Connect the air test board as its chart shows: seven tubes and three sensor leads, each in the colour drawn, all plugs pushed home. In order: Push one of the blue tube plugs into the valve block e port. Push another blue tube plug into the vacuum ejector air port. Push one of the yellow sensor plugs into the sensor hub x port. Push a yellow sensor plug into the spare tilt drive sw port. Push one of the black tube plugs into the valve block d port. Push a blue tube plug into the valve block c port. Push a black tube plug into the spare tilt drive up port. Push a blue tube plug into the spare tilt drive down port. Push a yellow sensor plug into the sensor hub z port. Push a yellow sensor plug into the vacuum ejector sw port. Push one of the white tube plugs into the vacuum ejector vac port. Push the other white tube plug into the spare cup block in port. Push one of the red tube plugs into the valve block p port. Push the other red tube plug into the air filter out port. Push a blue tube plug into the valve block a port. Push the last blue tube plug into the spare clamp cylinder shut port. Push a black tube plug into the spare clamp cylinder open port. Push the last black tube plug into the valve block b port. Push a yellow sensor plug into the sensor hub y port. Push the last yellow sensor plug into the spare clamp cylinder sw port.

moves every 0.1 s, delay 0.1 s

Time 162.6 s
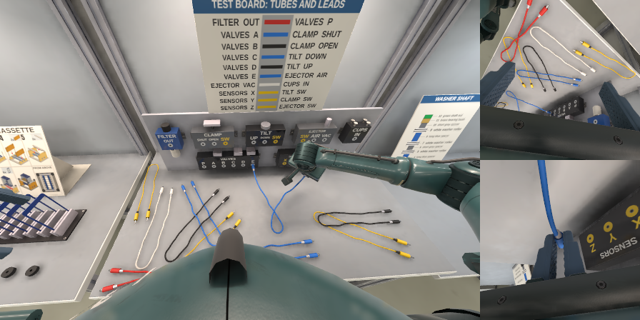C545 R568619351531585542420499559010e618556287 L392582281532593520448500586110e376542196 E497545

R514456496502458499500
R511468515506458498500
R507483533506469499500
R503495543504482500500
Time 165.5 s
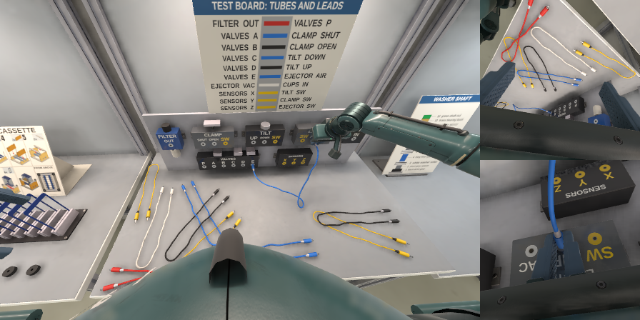C544 R575603376497584555400500494010e621550286 L392582282532593520448499586110e376542198 E497545

R501498509504500500500
R500500502503500500518
R500500501502500500500
R500502498
hold
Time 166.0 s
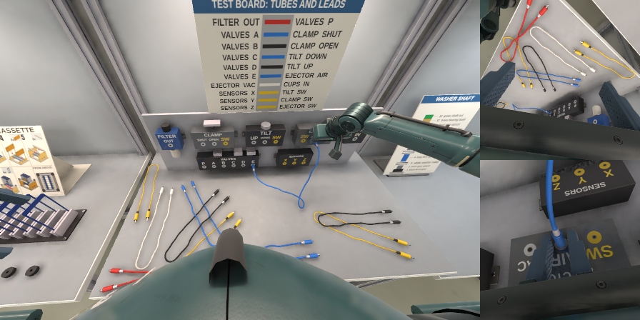C545 R575603375496583556400500494028e622550284 L392582281532593520448500586110e376542196 E497545

R500499498
R500495492
R500490482
R500485464500503500500
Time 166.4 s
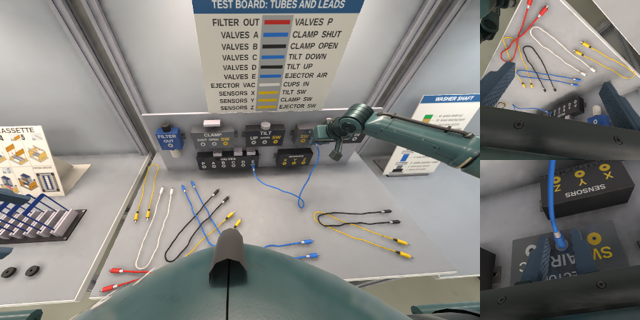C545 R575602373497583556400500494028e622550283 L392582281532593520448500586110e376542196 E497545

R497484449499507500500
R488489440497512501500e512490480
R478497438496516501500
R466504443496518500500
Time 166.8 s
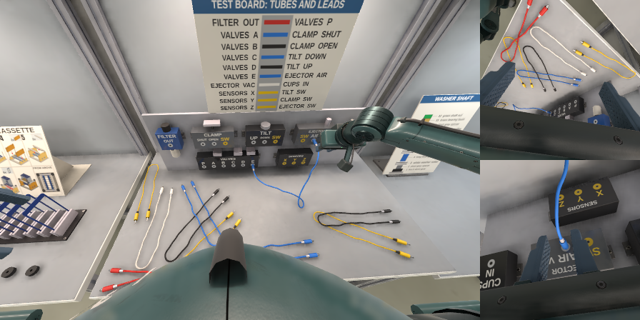C545 R572596351503584555400500506028e629546273 L392582281532593520448500586110e376542197 E497545

R455509450497519500500
R448513458499518500500
R444516465500516499500
R441518470501515499500e438521558
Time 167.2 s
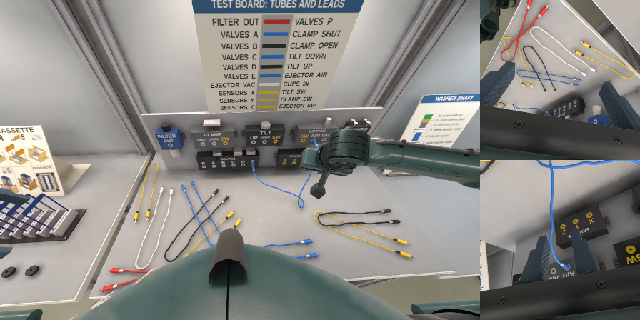C545 R554600331517585550405500532028e615553291 L392582281532593520448500586110e376542197 E497545

R440519473502514499500e428510555
R440519477503512499500e420495549
R440522479502511499500e415489539
R440525482502510499500e413486528
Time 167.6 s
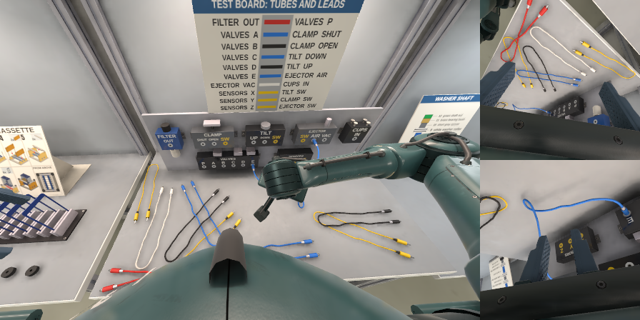C545 R529608319528583549413500549028e582553311 L392582281532593520448500586110e376542196 E497545

R440528484501507500500e416486516
R444535487501504501500e426500504
R450541489e441517495
R466546492e461527491
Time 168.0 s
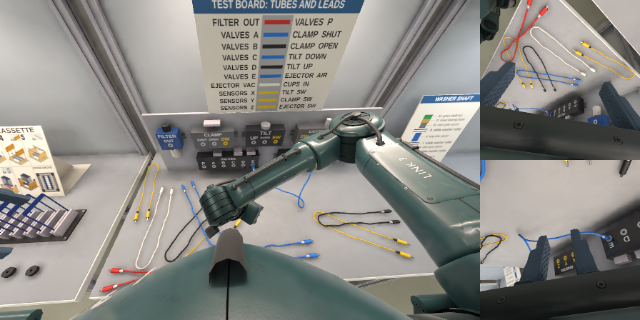C545 R507619313533581548418500557028e556551315 L392582281532593520448500586110e376542197 E497545

R481546496
R493537499e493526492
R498524500e500519494
R500511500e502510497
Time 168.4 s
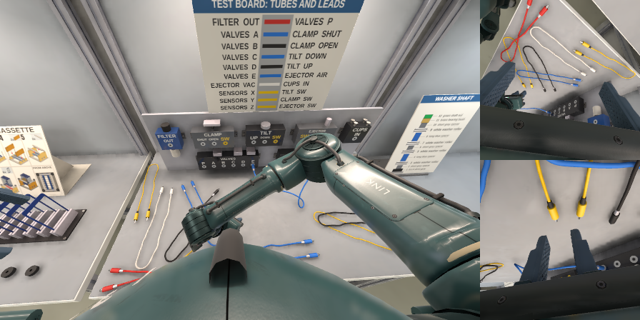C545 R497637311533582547418500558028e544562311 L392582281532593520448500586110e376542196 E497545

hold
R500500500
hold
R500501500
R503507501
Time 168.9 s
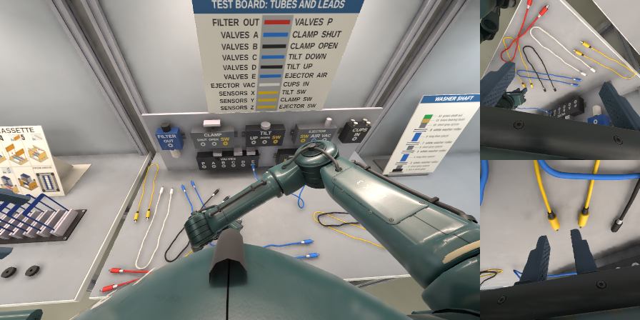C545 R497640311533582547418500557028e544565310 L392582281532593520448500586110e376542196 E497545

R505514502499501500500
R506518502
R504519502
R502514501
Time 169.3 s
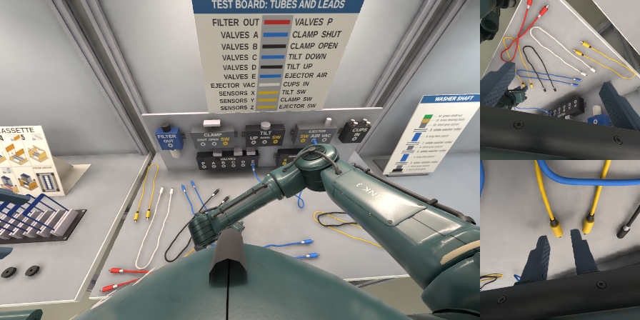C545 R499646311533582546419500558028e546569309 L392582281532593520448500586110e376542196 E497545

R501509500500500500472
hold
hold
hold
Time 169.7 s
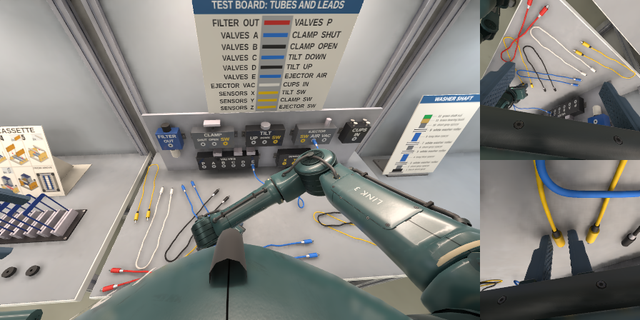C545 R499648312533582547419500558012e545570309 L392582282532593520448500586110e376542197 E497545

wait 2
R501503500
R501495500
R501482499e503486506
R501460498
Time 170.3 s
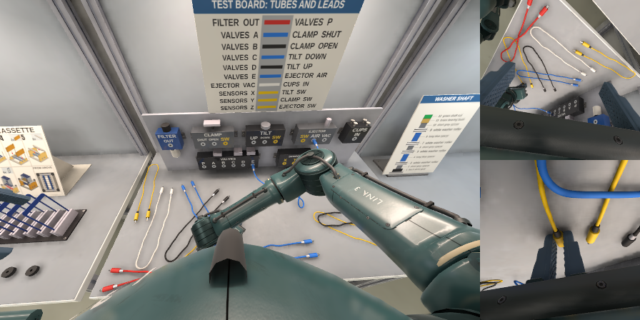C545 R499646312533582546419500558011e546567310 L392582281532593520448500586110e376542196 E497545

R504444495
R515438492e519468511
R528440491500499500500e525457511
R543452495499493500500e542451509
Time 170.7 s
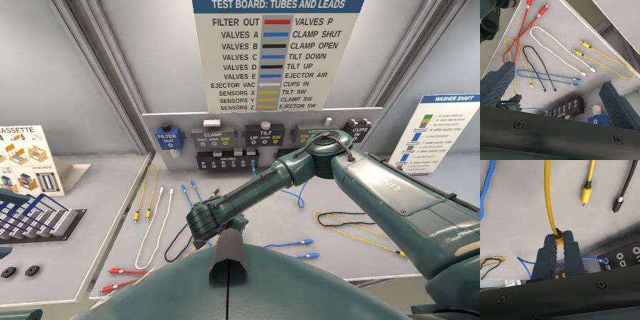C545 R504624309532583546418499557011e554553314 L392582281532593520448500586110e376542196 E497545

R556466501497487500500e563455502
R563483511496484500500e581467491
R564497520496482500500
R559509531498480500500
